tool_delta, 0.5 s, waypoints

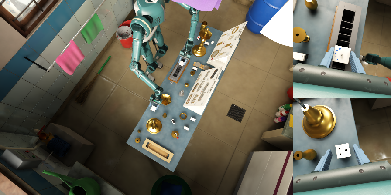R -35 1607 422, -25 85 -46, -88 -1 47, 61. L 257 1597 876, -25 86 -43, -86 0 51, 44. Base. Camera 2437, -6 95 31, 100 6 0

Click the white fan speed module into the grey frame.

R501500500 L486500524500500500494 B500500500
